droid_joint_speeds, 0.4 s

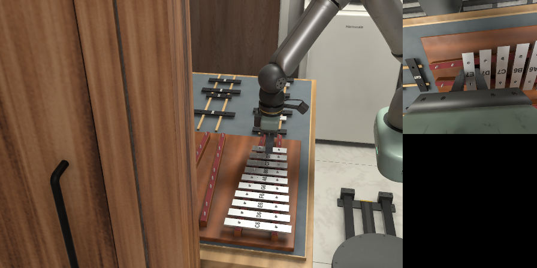R joints -14 30 22 109 -15 44 42, 456 251 917, -1 0 -100, -3 100 0, 24. Torso joints 514. Base. Camera 351 1443 1714, 21 -82 -53, -97 -23 -3

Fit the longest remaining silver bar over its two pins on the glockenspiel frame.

[0.01, -0.02, 0.01, 0.00, 0.01, 0.03, -0.01, 0.65, 0.000, 0.000, 0.000, 0.000]
